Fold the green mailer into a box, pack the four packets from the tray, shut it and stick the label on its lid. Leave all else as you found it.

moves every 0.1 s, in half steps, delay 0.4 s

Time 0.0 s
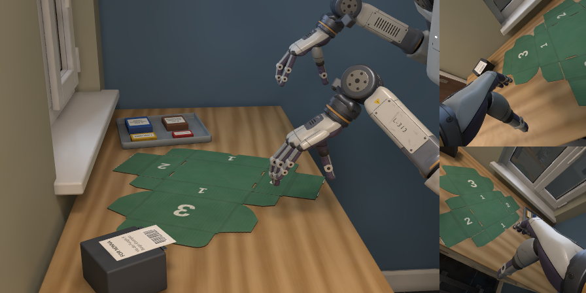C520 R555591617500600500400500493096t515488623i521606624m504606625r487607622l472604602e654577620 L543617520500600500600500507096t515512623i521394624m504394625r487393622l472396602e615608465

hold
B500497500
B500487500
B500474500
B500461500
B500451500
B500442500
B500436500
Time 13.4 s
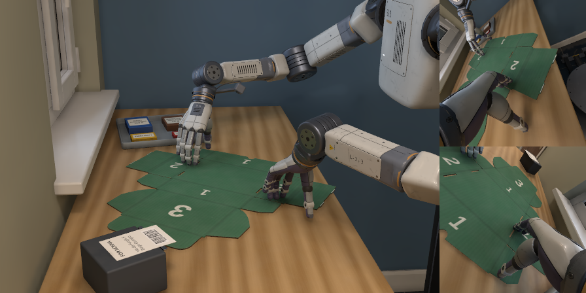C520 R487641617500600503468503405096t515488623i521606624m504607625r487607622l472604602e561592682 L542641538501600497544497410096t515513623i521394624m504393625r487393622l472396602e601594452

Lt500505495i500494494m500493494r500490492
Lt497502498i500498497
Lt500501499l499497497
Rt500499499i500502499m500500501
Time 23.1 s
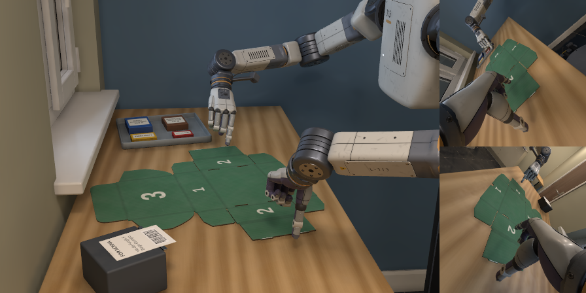C520 R503635631488598487516489402076t517485622i515607623m506546580r489542578l478541579e573585697 L535635508485599509512510401072t515512623i515395624m506456575r490460566l479461560e610571439

R484500502t500514498i500487499 L498500506500498500500t500487500i500513499e496498500
R484502502t500510493i500489492 L495502507t500491496i500511492e494498500
R484502502t500510487i500488486 L495502507t499491491i500512486
R486502503t501510485i501491485 L496502505t500488483i501509484
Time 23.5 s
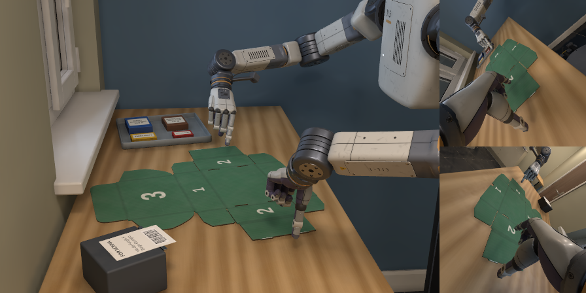C520 R503635631488598487516489402071t515488623i515605624m506544575r490540568l479539561e573585697 L535635508485599509512510401071t515512623i515395624m506456575r490460566l479461560e610571439

R486502503t501509498i501494498m500500499r500500499l500500499 L498502506t500492487i500503492
R488504502t500502497i501498496m499500500r500500499l500501500 L498504506t500495492i500502496
R489504500t499504498i500496498m500500499 L498504506t499498500i500502500m500500499
R489504500500498500500t500513494i501488495m500500497r500500497l500501498 L497504503t500494500i501507498m501500497r500500497l500500498
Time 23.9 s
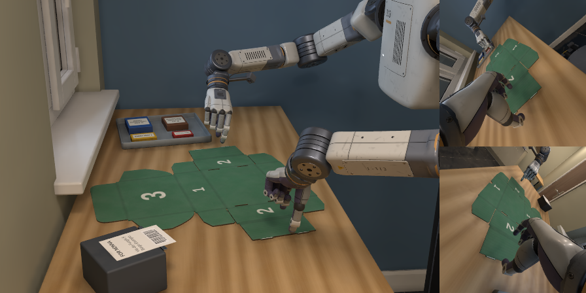C520 R500635631488598487516489402039t515509617i515583617m506544574r490540566l479539560e571585695 L534635510485599508513510401042t515493621i515417617m506456575r490460566l479461560e608571439

R488504502t500499496i500502498m500500501r500500501l500499500 L497504503500498500500t500498499i500501499m500500499r500500499l500500499
R491504501t500495498r500500501l500499501 L498506504t501501498i500498499m500500501r500500501
R491506501i499507500m500500502 L498506504l500500501
R494508500 L498506504i500498500
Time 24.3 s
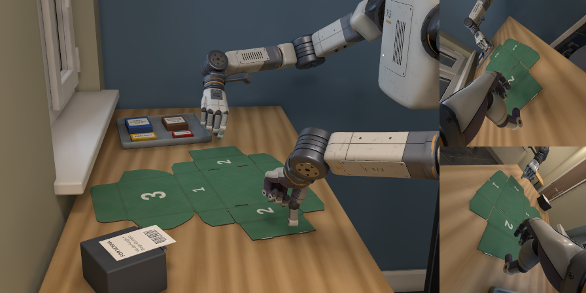C520 R497635632488598487515489402028t516517610i516576609m506544574r490540566l479539559e569586694 L534636511485599508513510401030t515484608i516422608m506456575r490460566l479461560e608572440

R494508500 L498508504
R496508500 L498508504
R496508500e494496498 L498510504
R497508501502498501500 L499510502
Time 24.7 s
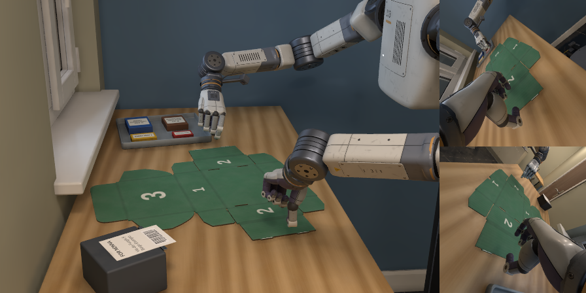C520 R496636632488598487516489402029t516517607i516578607m506543574r490540566l478539560e568586693 L533636511485599508513510401029t516483607i516423607m506456574r490460566l479461559e607573440

R497512501 L499512502500498500500
R500516500 L499516502
R500524500 L499522502
R501532498 L499532502
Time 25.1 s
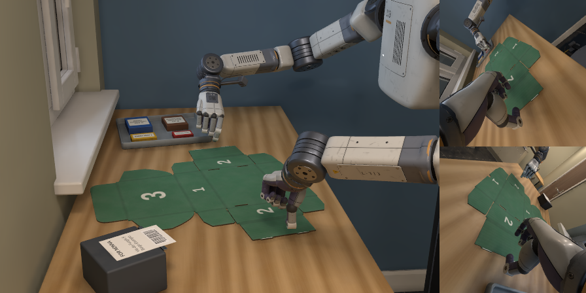C520 R495638632488598487516489402030t516516607i516578608m506543574r490540566l478539560e567587692 L533638512485599508513510401030t516484607i516422607m506456574r490460566l478461560e607574441

R501534498 L499534502
R501528498 L499528502
R500518500 L499518502
R500512500 L500512500
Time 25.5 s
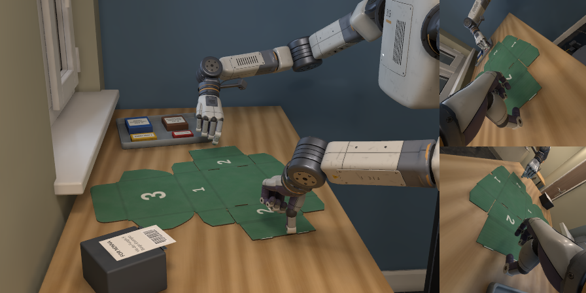C520 R494640632488599488517490402030t516516607i516578608m506543574r490540566l478539560e567587691 L533640512485599508514510402030t516484607i516422607m506456574r490460566l478461560e606576441

R500508500 L500510500
hold
R498508499
hold
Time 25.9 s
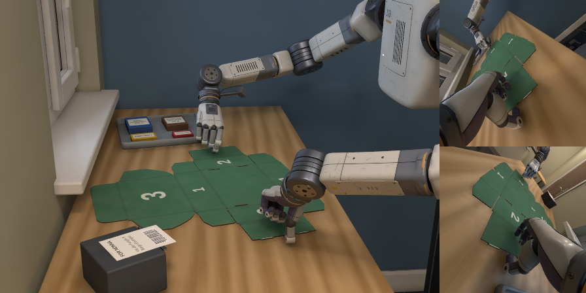C520 R494646631488599488517490402030t516516607i516578608m506543574r490540566l478539560e567589689 L533646513485599508514510402030t516484607i516422607m506456574r490460566l478461560e606579443

Rt501499500 Lt500501501
hold
hold
L499508502t501502500
R500506496 L498508504
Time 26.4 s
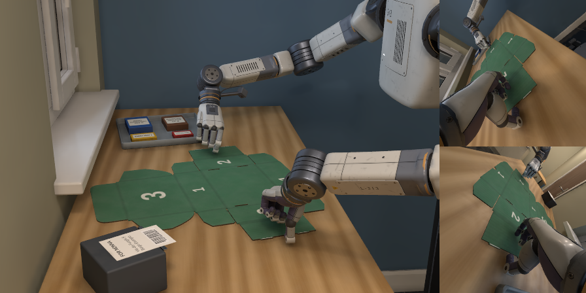C520 R494646632487599488517491402029t515516607i516578608m506543574r490540566l478539560e567590689 L533646513485599507514510401029t516483607i516422607m506456574r490460566l478461560e606579443

R502506490 L495508511
R505506483 L493508517
R506506481t501499500 L494508519t500501500
R504504484 L496506516
R503496488t501500500 L497498512
R504484491t502502500 L498486510t500498500
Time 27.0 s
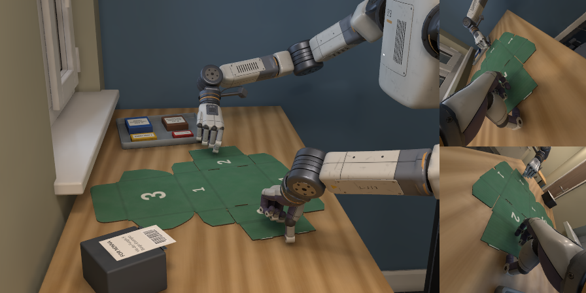C520 R495646631487599488517491402030t516516607i516578608m506543574r490540566l478539560e567590689 L532646514485599507514509401031t516485607i516422607m506456574r490460566l478461560e606579443

R504472491 L498472510
R505464489t501504499 L497464512t499496499
R505474489498500499500t500505498 L498474510t498495498
Rt500505497 L499488508t497494497
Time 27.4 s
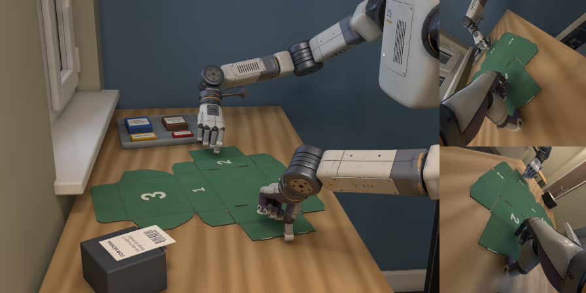C520 R495646629487599489517491402033t516513608i516578608m506543574r490540566l478539560e567590689 L532646515485599507514509401033t516487608i516422607m506456574r490460566l478461560e604580443

Rt500506497 Lt497494497
Rt500506497 Lt497494497
Rt499506497
Rt499506497
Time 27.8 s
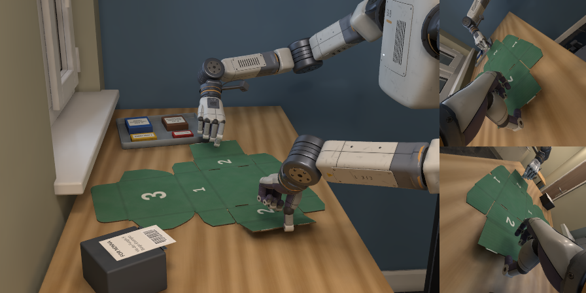C520 R495641629488599488517491402033t517513609i516578608m506543574r490540566l478539560e567588690 L532641516485599507514510402033t518487609i516422607m506456574r490460566l478461560e604578443

Rt499505497 Lt497495497
Lt497495497
R518500488498502499500t500505497 L492498503502504501500t497495497
R540498487498504499500 L486496498502506501500
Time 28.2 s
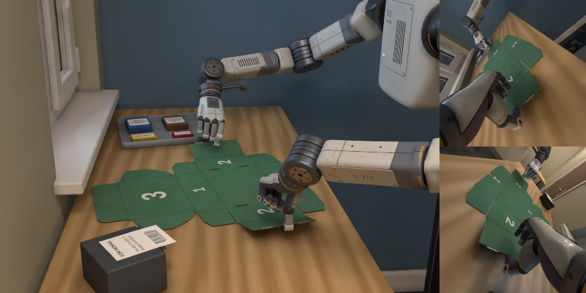C520 R495640629488599489517491402031t516515608i516578608m506543574r490540566l478539560e567588690 L532641516485599507515510402031t517485607i516422607m506456574r490460566l478461560e604578443

R560498486498506499500t500505497 L479494493502508501500t497496498
R569496486496508498500 L477494492502508501500
R572496485496508498500t501504497e546480541 L476496494503508499500
R572498485496506498500t501504497 L476496496503508499500
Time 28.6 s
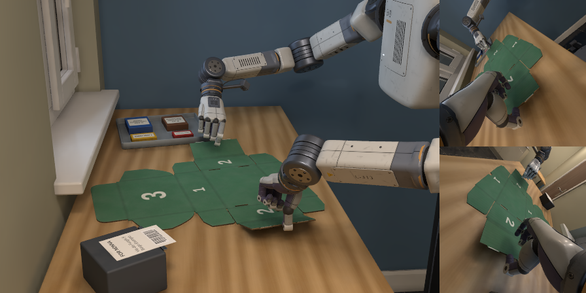C520 R497640629487599489516491402030t515516607i516578608m506543574r490540566l478539560e567588691 L531641515485599508513510401029t516483607i516422607m506456574r490460566l478461560e604578443

R561490480496504498500 L479488504504508500500
R547478470493504497500 L483474515506508500500
R531462452484502496500t501503497 L488460534513506501500t500497498
R520454437476498496500 L491452557522506500500t500498499
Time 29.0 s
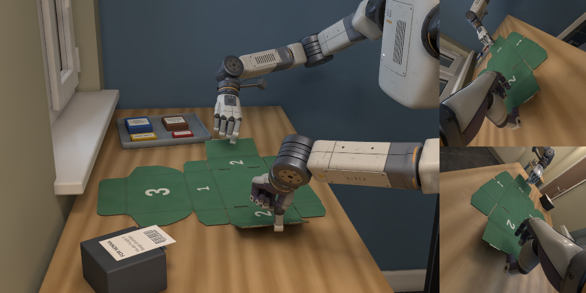C520 R508639629486598489511491401029t515517607i516578608m506543574r490540566l478539560e576585698 L527639512485599509509510401029t515483606i516422607m506456574r490460566l478461560e602579443

R515460419469494496500t502502498 L493458578530506502500
R511478411467494495500t503499499 L494474586534506501500t501500499
R506488429473496497500t500496501 L494486571527504503500t501501500e487532521
R506494455481498499500t499495502 L498494547519502501500t501503501e490518513
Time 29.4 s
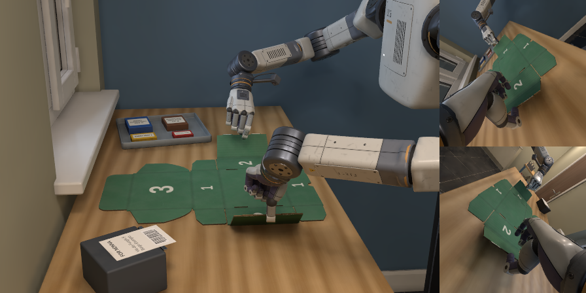C520 R516632624486598484509485402027t514519606i516578608m506543574r490540566l478539560e581581703 L524633514485598514505515401028t514482606i516422607m506456574r490460566l478461560e600580444

R503498499496500500500 L501500503502500501500
R496500540511502500500 L504502460489498500500
R492508570522504500500 L504506428479496498500
R493518579523504501500 L506516420477496499500
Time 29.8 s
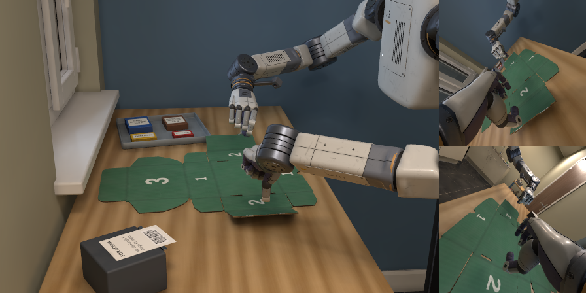C520 R518628609489594467511468406026t517520605i516578608m506543574r490540566l478539560e579587699 L523628529485594532502532405027t515481606i516422607m506456574r490460566l478461560e597585448

R501520565521502502500 L510520435479498498500
R511514541516502503500 L516514461483498499500
R538502518514502502500 L542504487487498499500
R571492506511502500500 L573492507490498498500
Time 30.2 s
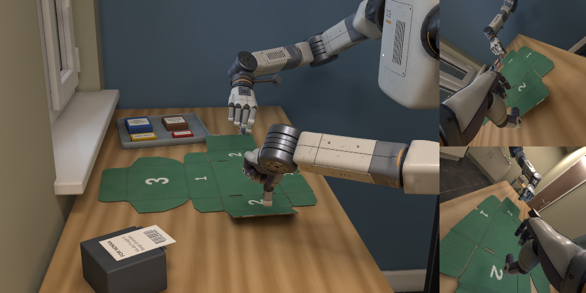C520 R517629616489595472510473404030t516516607i516578608m506543574r490540566l478539560e581585701 L524629522485596526503526404029t515484607i516422607m506456574r490460566l478461560e598583446

R597496487509504499500 L594496529492496499500
R604508470506508500500 L595508547492492499500
R584520460506508500500 L575520553494492500500
R554524464504506500500e507498503 L546524545496494498500
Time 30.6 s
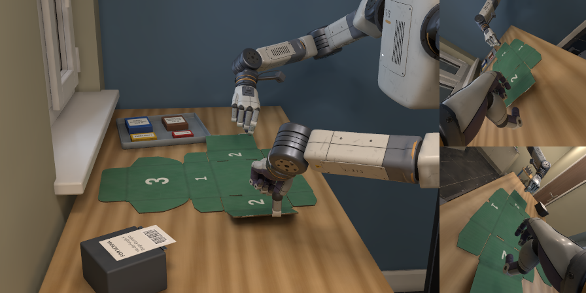C520 R521631624487598483509484402030t516516607i516578608m506543574r490540566l478539560e584580705 L529631514485598515505516401029t515484607i516422607m506456574r490460566l478461560e602577443

R526518474503504499500 L522518529498496499500
hold
hold
L500500500
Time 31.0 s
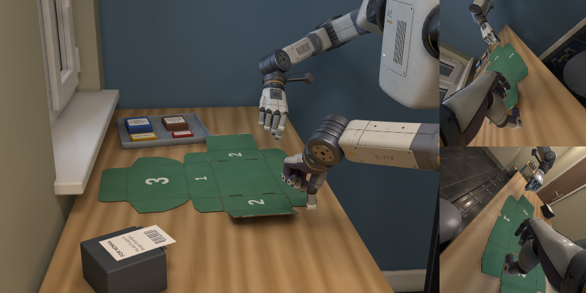C520 R539633619486598489504489401030t516516607i516578608m506543574r490540566l478539560e592574710 L546633522485598509509511401029t515484607i516422607m506456574r490460566l478461560e610571439

hold
hold
hold
R489500517 L497498503
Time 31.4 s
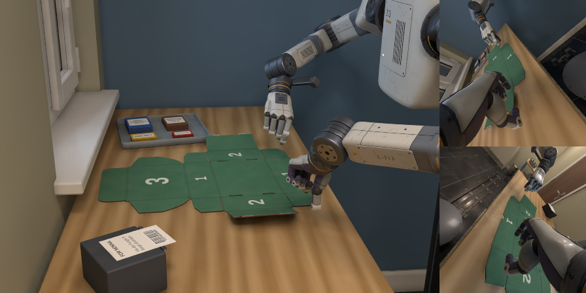C520 R541634616487599490503490401030t516516607i516578608m506543574r490540566l478539560e592574710 L548634525485599509510510401029t515484607i516422607m506456574r490460566l478461560e610572440

R476498536500498500500 L491498505
R459498561500496500500 L482496507500502500500
R445498574500494500500 L471496507
R430498583500494500500 L460496507500502500500
